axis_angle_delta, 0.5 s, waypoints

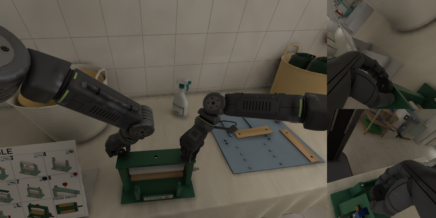R 422 -126 208, 0 0 -100, -57 82 0, 25, tips 13 20 105, 20 58 105, 6 57 106, -9 34 55, -18 33 50. L 460 125 207, 0 0 -100, -19 -98 0, 25, tips 12 -18 105, 20 -55 106, 5 -56 105, -8 -34 55, -18 -32 50. Base. Camera 140 -6 660, 77 -6 -63, -7 -100 0

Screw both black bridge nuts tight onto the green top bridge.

right position: 0.0 -0.2 -0.1; rotation: 0.00 -0.01 -1.00 59.1; gripper: 0.6; thumb: 0.3 1.5 -0.4; index: -0.1 -1.0 -0.2; middle: -0.1 -0.8 -0.4; ring: 0.0 0.0 -0.3; little: 0.1 0.0 -0.3
left position: -0.2 -0.1 0.0; rotation: -0.01 0.00 -1.00 59.1; gripper: 0.7; thumb: 0.1 -1.4 -0.3; index: -0.2 0.7 -0.3; middle: 0.0 0.4 -0.2; ring: 0.0 0.0 -0.3; little: 0.1 -0.1 -0.3
base: 0.0 0.0 0.0
